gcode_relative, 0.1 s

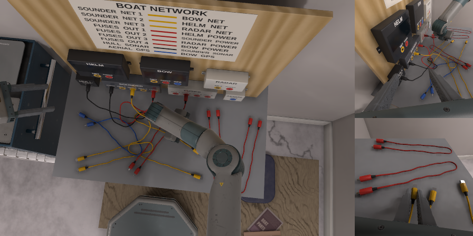R 582 -184 27, -19 -68 -71, -96 27 0, 15. L 631 379 266, 36 -72 -59, -89 -45 0, 77. Base. Camera 394 -110 1271, 21 2 -98, 11 -99 0

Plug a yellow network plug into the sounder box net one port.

T1 G91 G1 X6.8 Y15.4 Z10.6 A2.3 B-0.2 C5.0 S0.0
